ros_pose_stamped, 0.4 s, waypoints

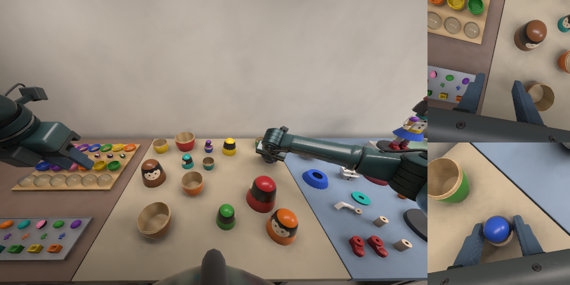R 605 -257 819, 50 -29 -82, -51 -86 0, 44. L 356 319 1020, 33 0 -94, 1 -100 0, 41. Base. Head 0 36. Camera 117 0 1256, 81 0 -59, 0 -100 0
right_pose: {position: {x: 0.6050, y: -0.2565, z: 0.8186}, orientation: {x: 0.919, y: -0.252, z: 0.293, w: 0.079}}
right_gripper: {position: 0.0436}
left_pose: {position: {x: 0.3561, y: 0.3194, z: 1.0204}, orientation: {x: -0.986, y: -0.004, z: -0.169, w: 0.000}}
left_gripper: {position: 0.0410}
base: {forward: 0.0000, left: 0.0000, turn_left: 0.000}
head: {pan: 0.000, tilt: 0.628}

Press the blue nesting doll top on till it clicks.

right_pose: {position: {x: 0.6117, y: -0.2278, z: 0.8624}, orientation: {x: 0.932, y: -0.199, z: 0.297, w: 0.062}}
right_gripper: {position: 0.0311}
